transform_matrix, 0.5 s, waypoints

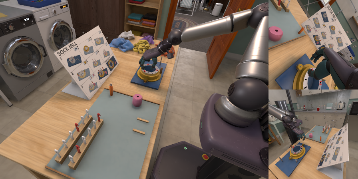R 503 -206 130, 7 -16 -98, 91 41 0, 33, tips 15 23 124, 24 71 125, 6 71 125, -10 40 66, -21 39 60. Base. Camera 286 516 624, 28 -69 -67, -90 -43 7
matrix: -0.400 0.914 0.074 0.503 0.900 0.407 -0.159 -0.206 -0.175 0.003 -0.985 0.130; gripper: 0.033; thumb: 0.015 0.023 0.124; index: 0.024 0.071 0.125; middle: 0.006 0.071 0.125; ring: -0.010 0.040 0.066; little: -0.021 0.039 0.060
base: 0.000 0.000 0.000

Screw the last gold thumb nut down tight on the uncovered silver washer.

matrix: -0.636 0.764 0.113 0.503 0.752 0.646 -0.133 -0.204 -0.175 0.000 -0.985 0.131; thumb: 0.015 0.022 0.125; little: -0.022 0.039 0.059
